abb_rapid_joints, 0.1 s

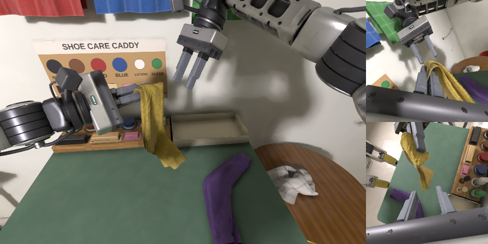R joints 102 17 -83 47 -58 102 -79, 534 -72 1093, -23 44 -87, 89 46 0, 40. L joints 80 53 -85 116 -157 -1 -163, 489 20 1094, 46 -89 0, -65 -33 -69, 4. Torso joints 378. Base. Head -8 36. Camera 127 -12 1266, 80 -11 -59, -14 -99 0
T_ROB_R: MoveAbsJ [102.3,16.7,-82.9,46.6,-58.1,101.8,-79.4], vmax, fine, tool0;
T_ROB_R: g_MoveTo 39.8;
T_ROB_L: MoveAbsJ [79.8,53.5,-85.1,115.8,-157.4,-0.6,-162.8], vmax, fine, tool0;
T_ROB_L: g_MoveTo 3.9;
Set_torso [377.6];
Set_base [0.0,0.0,0.0];
Set_head [-8.1,36.0];

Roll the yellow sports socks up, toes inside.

T_ROB_L: MoveAbsJ [79.5,53.4,-84.8,115.8,-149.3,-0.7,-154.7], vmax, fine, tool0;
Set_head [-8.1,36.1];
